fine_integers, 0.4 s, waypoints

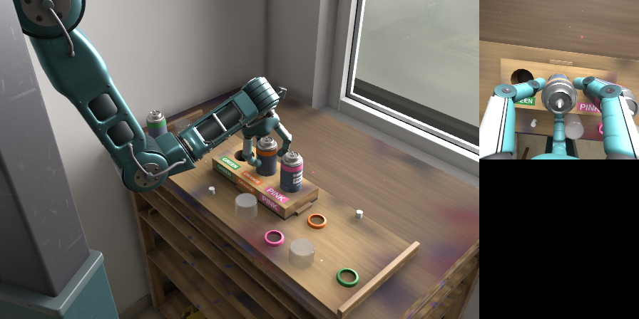R 448 -225 105, 25 -12 -96, -79 -60 -13, 51, tips 0 -34 152, 30 17 152, -29 17 152. Base. Camera -454 -481 769, 76 27 -59, 32 -95 -2
44761,-22542,10547,-27717,13942,-4400,5133,0,-3364,15247,2968,1713,15238,-2943,1699,15235,0,0,0

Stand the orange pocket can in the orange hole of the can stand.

44786,-22494,12070,-27713,13944,-4415,7180,0,-4553,15253,3814,2240,15241,-3786,2224,15237,2,0,-2
